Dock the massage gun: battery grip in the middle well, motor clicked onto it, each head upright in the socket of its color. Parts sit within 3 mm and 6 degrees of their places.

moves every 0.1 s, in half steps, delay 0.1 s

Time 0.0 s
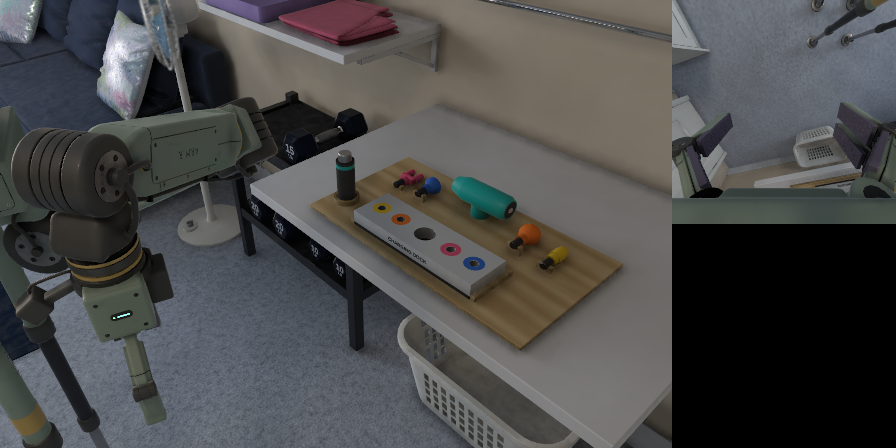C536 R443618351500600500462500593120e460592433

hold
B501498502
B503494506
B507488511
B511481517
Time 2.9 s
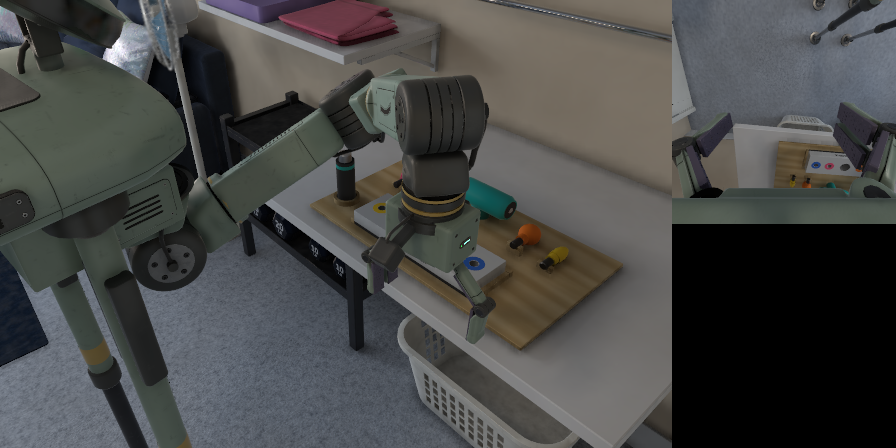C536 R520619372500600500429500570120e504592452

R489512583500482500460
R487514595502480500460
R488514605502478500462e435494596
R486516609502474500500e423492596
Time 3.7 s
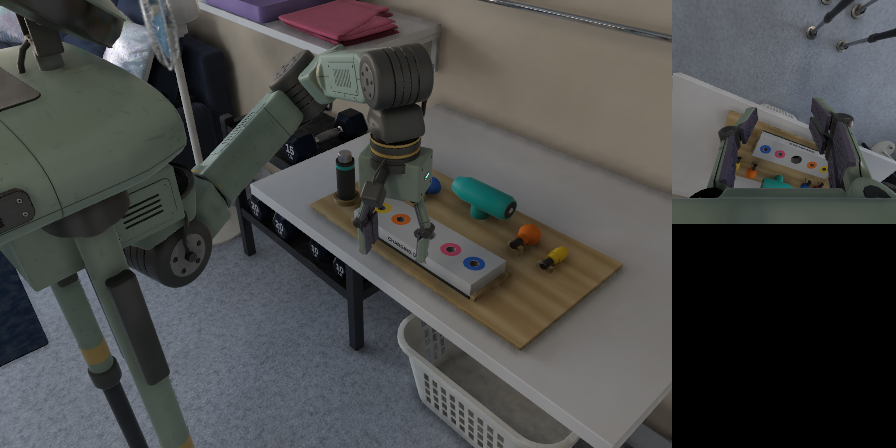C536 R514625413501600500410500543067e481596487

R484516613502466500500
R486516611502466500500e401506554
R486518611502464502500e394494542
R484516611502464502500e400502536
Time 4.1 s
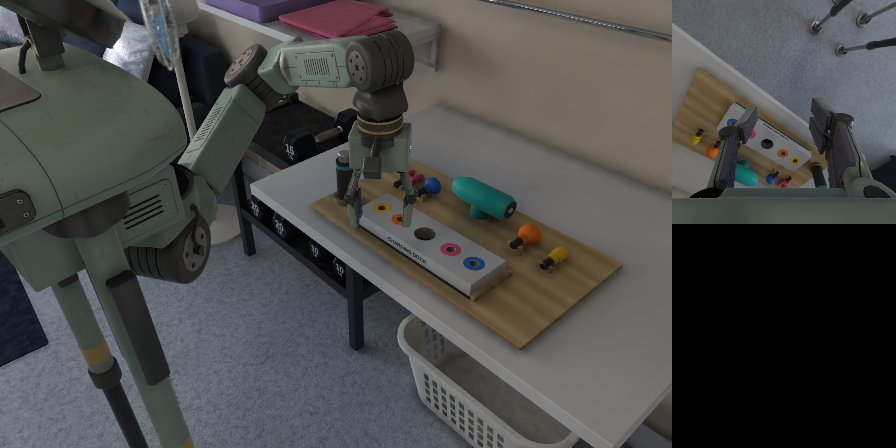C536 R511629436501600502402500519067e459597501

R484516611502464500500e408512529
R486516613502464500500e403496518
R486516611504464500500e406490509
R486516613504464500500e422502508
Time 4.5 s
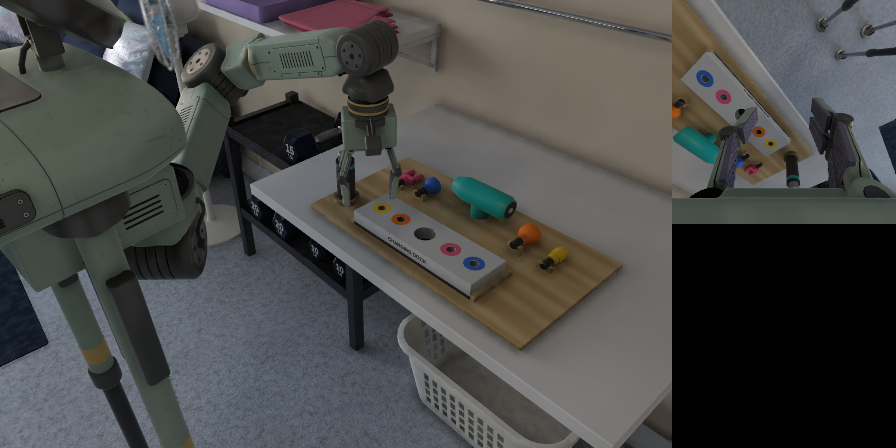C536 R507632462500600502401500489067e434597507

R486518613502466500500e434516510
R486518611502468502500e444518507
R486516609502468500500e450512503
R486516609502468500500e448490493
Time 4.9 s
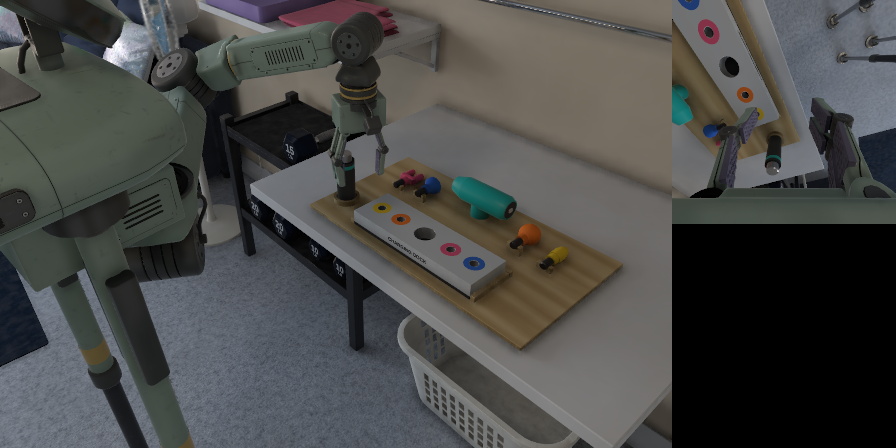C536 R504636483499600503405500469067e424600508

R486516611502470500500e453480489
R486518609504474500500e470496494
R488518605502476500500
R490518601502478500500
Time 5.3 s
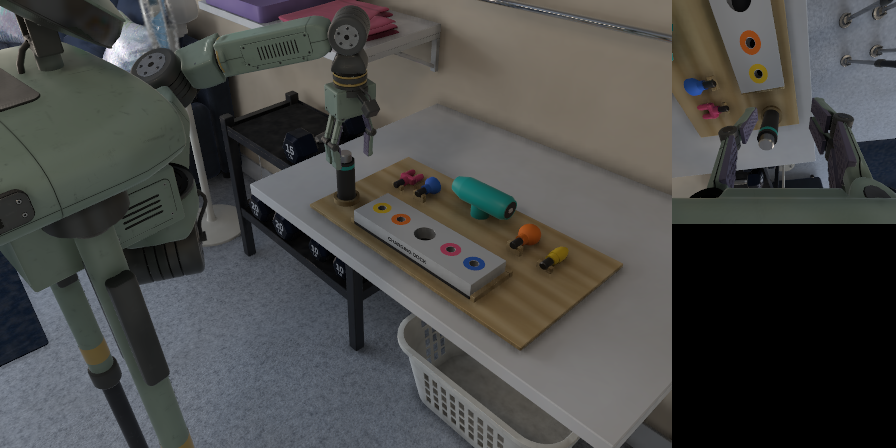C536 R500640508498600503415500448067e413600507

R491516591502480500500
R492514573502486500500
R493512556502490500500
R498508532502494500500
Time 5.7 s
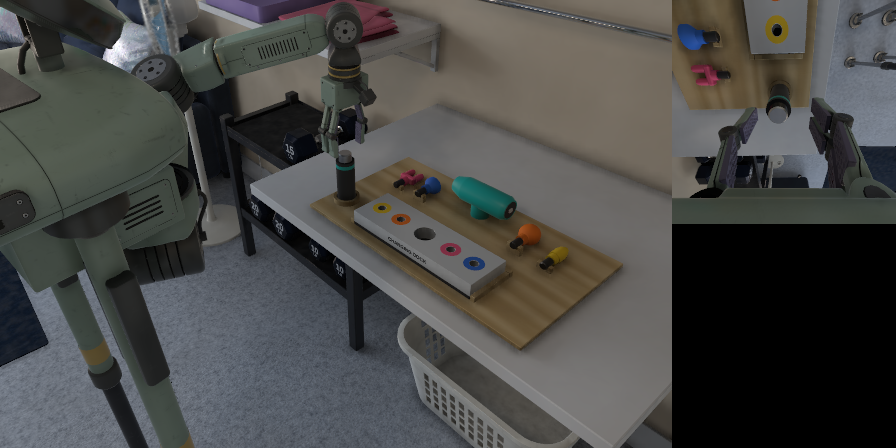C536 R498642523497600503421499439067e413602508

R501506510
hold
hold
hold
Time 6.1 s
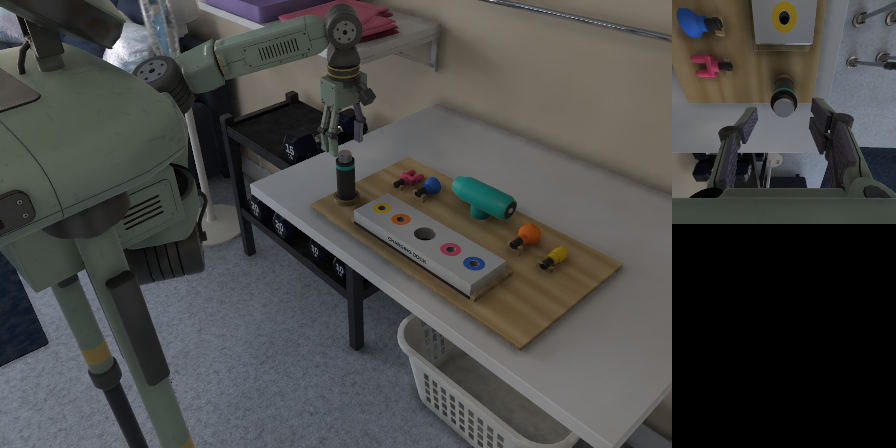C536 R498644526497600503422500437067e412603508

R500526500
R500552500502500502500
R498574500
R500576500500500500490
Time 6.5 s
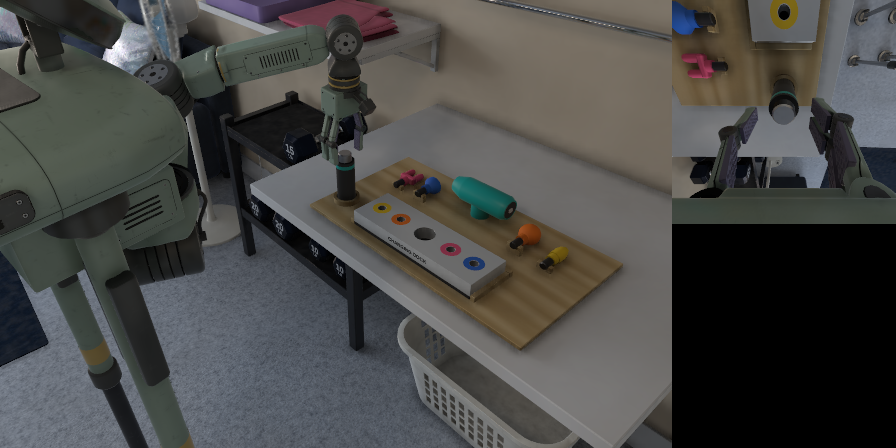C536 R498653526496600504422500437067e412606509

R500564500
R500546500500500500460
R500526500500500500460
R500514500500500500460
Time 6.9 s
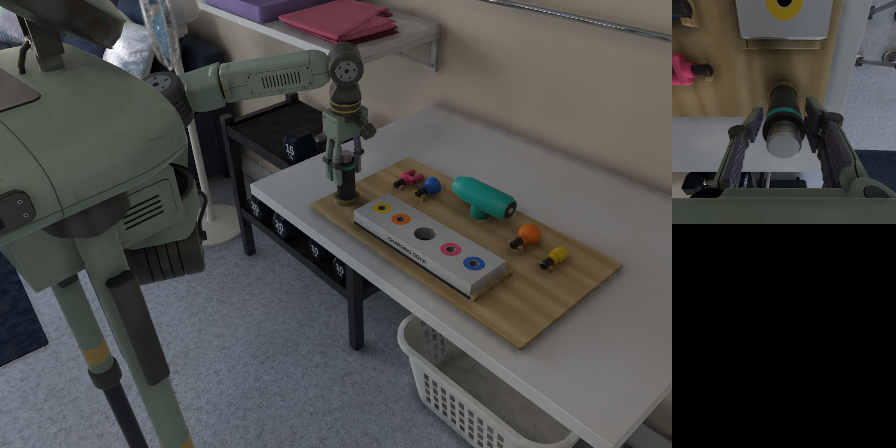C536 R497663526496600504422500437049e411611510

R500504500500500500460
R500502500500500500490
R500502500500500500490
R500502500500500500490
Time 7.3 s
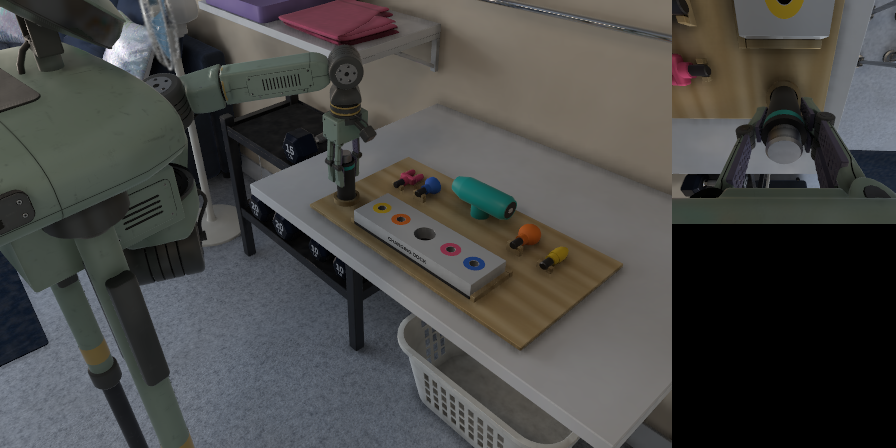C536 R497663526496600504422500437041e411612510

hold
hold
R500492500
R500480500
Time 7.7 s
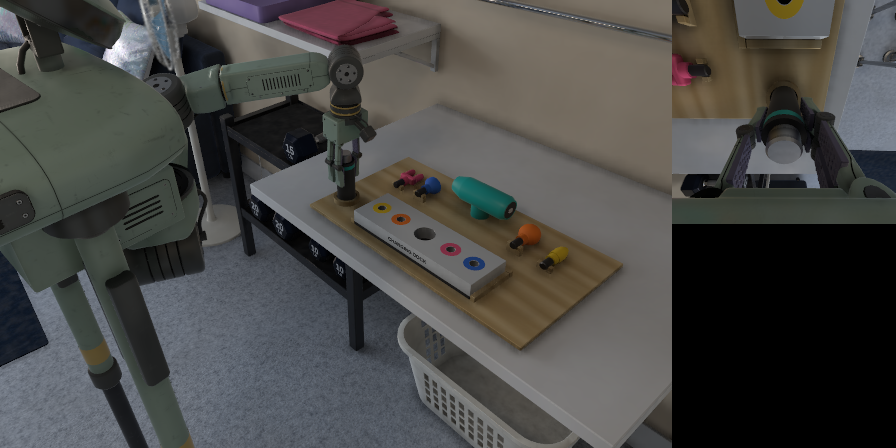C536 R497663526496600504422500437041e411612510

R500462500
R502452496
R513452483
R526462466
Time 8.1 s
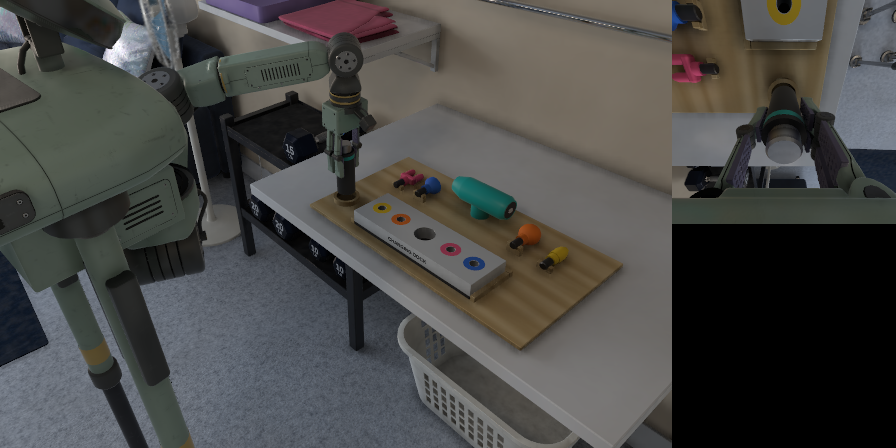C536 R498655525497600504422500437040e412607509

R539472450
R549480437
R556486429
R562490420
